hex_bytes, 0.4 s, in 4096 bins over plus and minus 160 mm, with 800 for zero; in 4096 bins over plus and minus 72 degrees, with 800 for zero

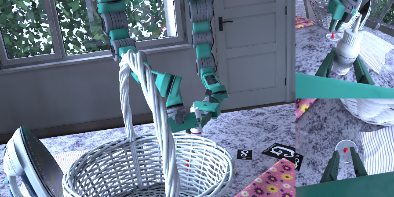R 67 491 899, 10 92 -38, -97 0 -26, 32. L 122 468 1101, -58 22 -79, -81 0 59, 46. Base. Camera 540, -4 29 96, 99 13 0

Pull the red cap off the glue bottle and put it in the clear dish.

7F0802465800800800B2171580183680B7F78042C1800800800
